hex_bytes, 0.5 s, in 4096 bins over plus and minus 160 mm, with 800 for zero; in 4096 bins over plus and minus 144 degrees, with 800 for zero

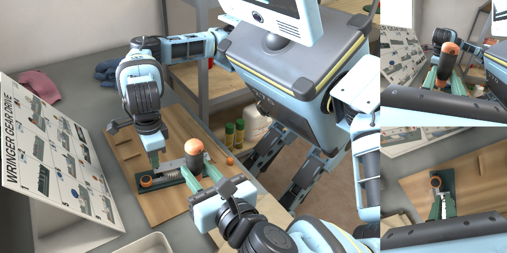R -123 578 559, -1 100 0, -39 -1 92, 10. L -8 431 394, -47 6 88, 88 1 47, 31. Base. Camera 1466, -3 64 77, 100 4 0

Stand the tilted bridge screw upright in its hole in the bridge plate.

80380E837800800800EF5800800800800800800CDD800800800
